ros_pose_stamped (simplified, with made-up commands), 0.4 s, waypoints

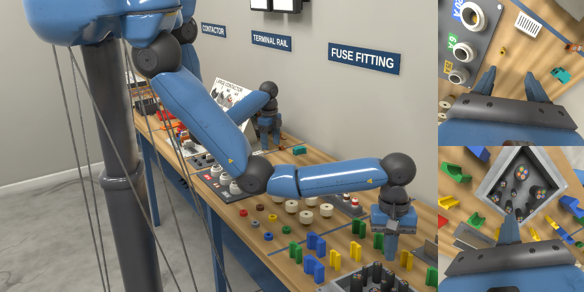R 597 -330 969, -1 0 -100, -98 18 1, 0. L 371 414 962, 0 0 -100, 69 73 0, 62. Base. Camera 273 -1173 1623, -7 92 -38, 100 4 -8
right_pose: {position: {x: 0.5974, y: -0.3297, z: 0.9690}, orientation: {x: 0.642, y: -0.767, z: -0.001, w: 0.003}}
right_gripper: {position: 0.0000}
left_pose: {position: {x: 0.3710, y: 0.4142, z: 0.9618}, orientation: {x: 0.370, y: 0.929, z: 0.002, w: 0.001}}
left_gripper: {position: 0.0617}
base: {forward: 0.0000, left: 0.0000, turn_left: 0.000}

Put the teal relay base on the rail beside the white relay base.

right_pose: {position: {x: 0.5963, y: -0.3303, z: 0.9696}, orientation: {x: 0.641, y: -0.767, z: -0.001, w: 0.003}}
right_gripper: {position: 0.0002}
left_pose: {position: {x: 0.3699, y: 0.4136, z: 0.9625}, orientation: {x: 0.369, y: 0.929, z: 0.002, w: 0.002}}
base: {forward: 0.0324, left: 0.0158, turn_left: -0.018}
